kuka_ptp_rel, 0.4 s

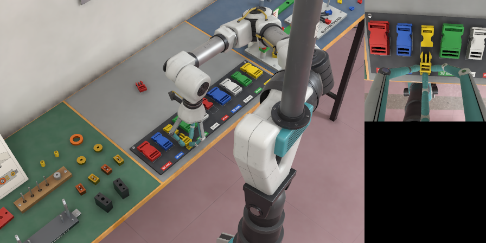R joints 69 41 -81 128 -112 96 29, 338 -77 26, 7 -1 -100, -56 -83 -3, 19, tips 0 -20 200, 17 11 198, -6 3 200. Torso joints 349. Camera -310 765 1362, 41 -51 -76, -79 -61 -1

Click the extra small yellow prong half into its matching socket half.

PTP_REL {A1 -0.40, A2 0.26, A3 -0.28, A4 -0.51, A5 -0.60, A6 -0.56, A7 -0.65}
GRIP(3.7)
